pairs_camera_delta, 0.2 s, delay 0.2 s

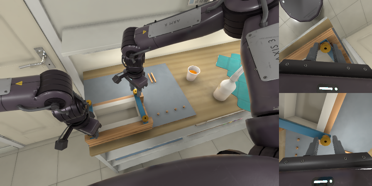R -19 -9 666, 0 59 81, -66 -61 44, 37. L -193 161 542, 0 59 81, -93 -30 21, 38. Base. Head -16 54. Camera 656, 0 -59 -81

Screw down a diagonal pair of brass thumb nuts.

R: position x=-1 y=+0 z=+0 rotation rx=-0.1 ry=-19.4 rz=-26.8 | L: position x=-1 y=+1 z=+0 rotation rx=-0.1 ry=-19.4 rz=-26.7 | base forward=+0 left=+0 turn_left=+0.0
